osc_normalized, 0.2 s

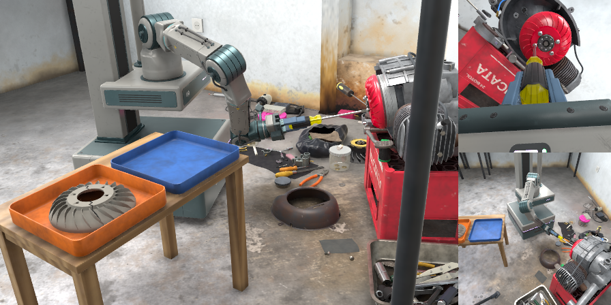R 562 -13 332, 97 13 18, -7 -63 78, 31. Base. Camera 746 -1589 952, -25 87 -42, 97 25 -6

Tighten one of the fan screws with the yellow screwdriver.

[-0.002, -0.008, 0.004, 0.000, 0.000, 0.000, 0.62, 0.000, 0.000, 0.000]
